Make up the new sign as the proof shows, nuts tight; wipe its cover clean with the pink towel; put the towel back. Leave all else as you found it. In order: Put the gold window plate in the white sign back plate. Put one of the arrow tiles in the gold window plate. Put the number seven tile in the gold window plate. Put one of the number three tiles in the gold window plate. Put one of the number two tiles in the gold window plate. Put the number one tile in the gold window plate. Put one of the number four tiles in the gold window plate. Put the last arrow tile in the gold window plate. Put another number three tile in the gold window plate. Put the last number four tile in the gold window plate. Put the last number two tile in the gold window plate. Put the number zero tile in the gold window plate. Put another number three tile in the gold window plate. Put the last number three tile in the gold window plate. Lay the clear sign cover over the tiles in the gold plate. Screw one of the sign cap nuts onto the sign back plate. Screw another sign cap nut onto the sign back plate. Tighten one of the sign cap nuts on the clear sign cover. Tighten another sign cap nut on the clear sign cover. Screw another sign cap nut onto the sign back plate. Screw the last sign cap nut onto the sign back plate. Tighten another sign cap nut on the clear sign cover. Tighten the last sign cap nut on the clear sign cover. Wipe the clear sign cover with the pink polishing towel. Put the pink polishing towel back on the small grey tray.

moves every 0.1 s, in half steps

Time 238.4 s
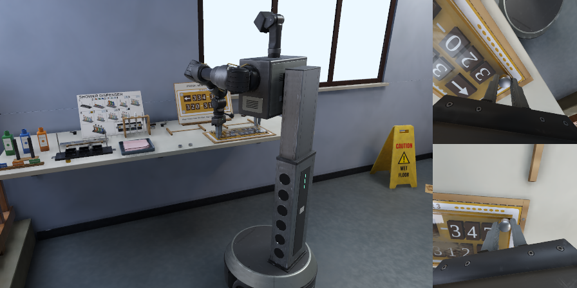C520 R572653777500600500585500553025e623553788 L501654715500600500443500418025e469547678

R498500499499624502500 L500500500500624500500e499496502
R498500499499624502500 L500500500500624500500e498504499
R498500499499624502500 L500500500500624500500e502498501
R498500499499624502500 L500500500502622501500e498502499
R498500499499624502500 L500500500502622501500e498502499
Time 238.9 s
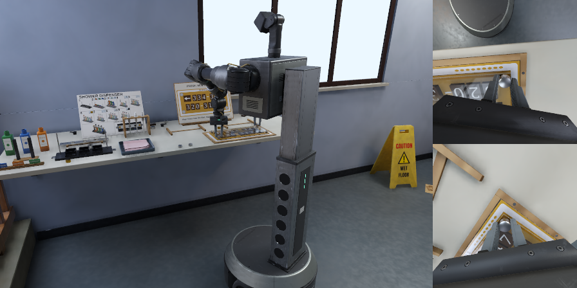C520 R572653777500600500590500457025e624555787 L501654715500600500400500505025e469546678

R498500499499624502500e503504500 L500500500502622501500e502502504
R498500499499624502500 L500500500499622502500e502500504
R498500499500624500500 L500500500500622503500e505496504
R498500499500624500500 L500500500502624501500e500500500
R498500499500624500500 L500500500500624500500e499498502
